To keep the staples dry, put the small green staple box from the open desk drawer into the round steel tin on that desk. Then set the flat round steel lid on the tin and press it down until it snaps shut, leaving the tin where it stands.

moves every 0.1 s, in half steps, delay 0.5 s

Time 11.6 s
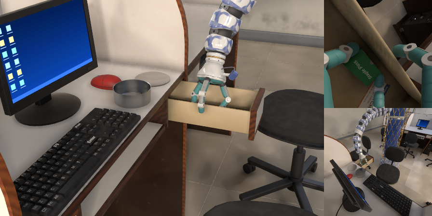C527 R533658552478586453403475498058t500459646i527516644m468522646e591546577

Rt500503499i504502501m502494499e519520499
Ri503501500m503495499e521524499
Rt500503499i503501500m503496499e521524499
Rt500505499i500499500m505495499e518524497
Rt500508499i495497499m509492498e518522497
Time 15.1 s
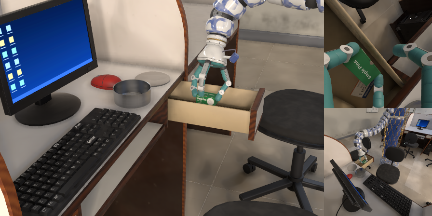C527 R533642552477586454403474500062t500459647i530517646m465521647e606569551

R434438484500548500500t500505499m504494499
R425458483500548500500i502501501
R420476481500548500500
R413486479500548500500i500501500m505494499e471508473
R408492481503550501500
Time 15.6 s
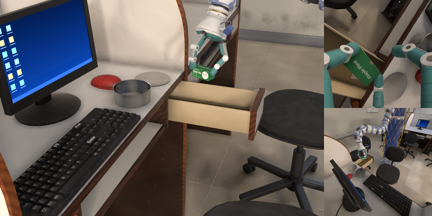C527 R527620551465586462407474526060t500459647i528516645m465521647e602561535

R405496480503550501500
R402498477501550502500i500499500
R404498476501548502500t500506499m505493499
R402496479501548502500
R406498477501546502500
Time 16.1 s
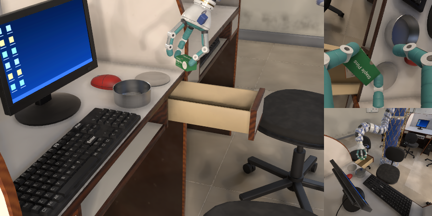C527 R510611548455586476422476558061t500459647i529517646m465521647e596558527

R410498482501546502500t500505499
R423498482501540502500e441466507
R436496488501534502500i500501500m505494499e447464507
R456496491501524502500e461472504
Ri501501500
